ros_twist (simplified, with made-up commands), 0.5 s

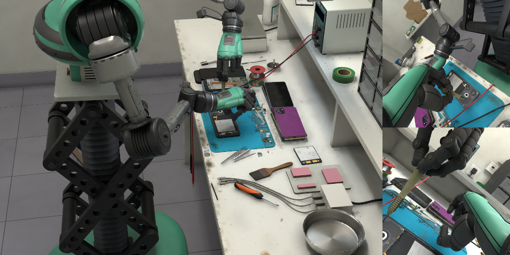R 428 51 816, 61 12 -79, 77 16 62, 16, tips 17 25 106, 17 68 107, 6 44 74, -10 41 66, -21 39 60. L 369 145 891, -1 -4 -100, 29 96 -4, 4, tips 15 -38 124, 24 -57 125, 6 -58 124, -10 -43 56, -22 -42 51. Base. Camera 75 -1509 1888, 9 81 -58, 99 -12 -1

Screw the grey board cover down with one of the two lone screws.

right_twist: {linear: {x: 0.000, y: 0.000, z: 0.000}, angular: {x: 0.00, y: 0.00, z: 0.00}}
right_gripper: {position: 0.016}
right_thumb: {thumb_x: 0.000, thumb_y: 0.000, thumb_z: 0.000}
right_index: {index_x: 0.000, index_y: 0.000, index_z: 0.000}
right_middle: {middle_x: 0.000, middle_y: 0.000, middle_z: 0.000}
right_ring: {ring_x: 0.000, ring_y: 0.000, ring_z: 0.000}
right_little: {little_x: 0.000, little_y: 0.000, little_z: 0.000}
left_twist: {linear: {x: 0.004, y: -0.003, z: 0.001}, angular: {x: -0.06, y: -0.02, z: -1.68}}
left_gripper: {position: 0.000}
left_thumb: {thumb_x: 0.000, thumb_y: 0.000, thumb_z: 0.000}
left_index: {index_x: 0.000, index_y: 0.000, index_z: 0.000}
left_middle: {middle_x: 0.000, middle_y: 0.000, middle_z: 0.000}
left_ring: {ring_x: 0.000, ring_y: 0.000, ring_z: 0.000}
left_little: {little_x: 0.000, little_y: 0.000, little_z: 0.000}
cmd_vel: {linear: {x: 0.000, y: 0.000}, angular: {z: 0.000}}
